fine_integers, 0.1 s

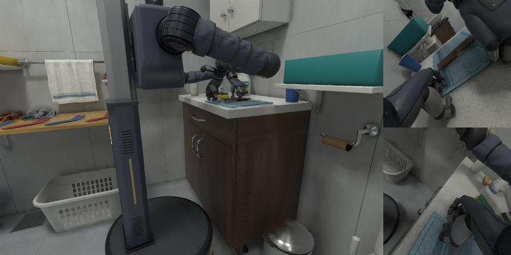R 383 129 860, 0 -10 -99, 4 99 -10, 14, tips 17 27 106, 17 67 108, 6 43 74, -10 40 66, -22 39 60. L 556 122 858, -1 -11 -99, 4 99 -11, 14, tips 18 -26 107, 17 -67 107, 6 -43 74, -10 -40 66, -22 -39 60. Base. Camera -173 -810 1000, 40 88 -26, 91 -42 -3
38320,12851,85950,-627,-31347,1578,1360,1690,2674,10607,1733,6736,10769,613,4331,7422,-995,4016,6615,-2157,3906,5979,55583,12221,85828,-571,-31319,1713,1394,1755,-2625,10672,1736,-6725,10745,611,-4314,7376,-989,-4018,6600,-2162,-3890,5976,0,0,0

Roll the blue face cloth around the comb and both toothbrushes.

38310,12911,85867,-624,-31343,1575,1369,1675,2668,10607,1709,6682,10701,608,4334,7435,-998,4023,6623,-2105,3933,5935,55591,12244,85759,-568,-31322,1712,1392,1764,-2642,10673,1735,-6731,10743,610,-4317,7389,-995,-4018,6609,-2142,-3892,5985,7,-1,-1
